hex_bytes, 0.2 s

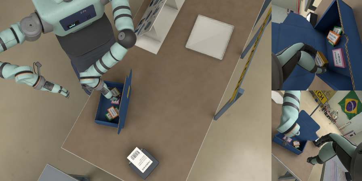R -432 1309 404, 13 99 -5, 92 -14 -37, 50, tips 13 8 104, 17 70 105, 4 71 105. L -213 1539 465, 39 88 28, -57 -1 82, 46, tips 13 -7 105, 18 -66 105, 3 -66 105. Base. Camera 2422, -6 95 30, 100 6 0

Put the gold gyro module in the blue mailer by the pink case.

8028058018008008006168008008008008008008008008008E37ED9868097F17FE9D3800800800800800800800800800800800800
